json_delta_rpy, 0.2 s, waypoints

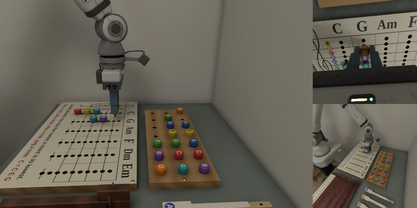R 501 194 45, 0 0 -100, 0 -100 0, 21. Camera 571 -434 305, 8 93 -37, 100 -7 2

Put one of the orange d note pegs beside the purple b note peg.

{"arm": {"position": {"x": -5.6, "y": 2.0, "z": -14.8}, "rotation": {"roll": 0.3, "pitch": 0.0, "yaw": 0.0}, "grip": 0.11}}
